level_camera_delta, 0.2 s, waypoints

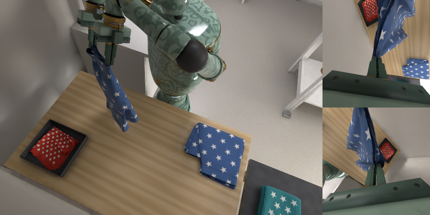R -242 577 611, -20 86 -47, -79 -42 -44, 5. L -155 538 494, -20 87 -46, 79 42 45, 3. Base. Camera 1090, 4 86 50, 100 -5 0

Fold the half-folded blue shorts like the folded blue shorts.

R500500500500500500495 L500500500500500500502
